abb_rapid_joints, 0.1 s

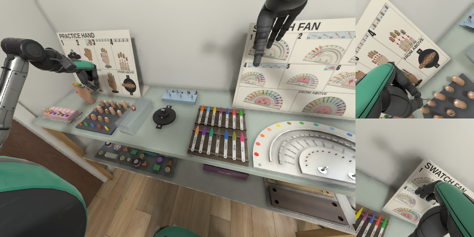R joints 111 17 -69 83 -120 97 -121, 602 4 257, 0 0 -100, 100 0 0, 96, tips 15 -12 123, 21 106 124, 4 106 125, -13 107 122, -28 104 102. L joints 3 61 44 106 61 -83 -7, 466 563 143, 9 17 -98, -99 -4 -9, 0, tips 15 -37 124, 17 -51 125, 6 -44 70, -10 -40 62, -22 -39 56. Torso joints 162. Camera 181 37 404, 61 35 -71, 40 -91 -10
T_ROB_R: MoveAbsJ [110.7,16.8,-68.9,83.0,-119.7,96.9,-120.9], vmax, fine, tool0;
T_ROB_R: g_MoveTo 96.0;
T_ROB_R: Set_thumb [15.0,-12.0,123.1];
T_ROB_R: Set_index [21.1,105.6,124.2];
T_ROB_R: Set_middle [4.0,106.3,125.3];
T_ROB_R: Set_ring [-12.5,106.7,121.6];
T_ROB_R: Set_little [-28.1,104.3,102.2];
T_ROB_L: MoveAbsJ [2.7,61.1,44.3,106.3,61.0,-82.5,-7.3], vmax, fine, tool0;
T_ROB_L: g_MoveTo 0.0;
T_ROB_L: Set_thumb [15.0,-37.1,124.5];
T_ROB_L: Set_index [16.8,-51.0,125.4];
T_ROB_L: Set_middle [6.4,-43.5,70.1];
T_ROB_L: Set_ring [-9.5,-40.4,62.0];
T_ROB_L: Set_little [-21.6,-39.3,56.1];
Set_torso [162.0];

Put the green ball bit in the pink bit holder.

T_ROB_L: MoveAbsJ [1.2,59.4,50.5,101.8,57.8,-84.7,-10.3], vmax, fine, tool0;
T_ROB_L: Set_thumb [15.8,-42.3,122.9];
T_ROB_L: Set_index [16.8,-51.3,124.8];
T_ROB_L: Set_middle [6.3,-43.7,70.2];
T_ROB_L: Set_ring [-9.6,-40.5,61.9];
T_ROB_L: Set_little [-21.4,-39.3,56.0];
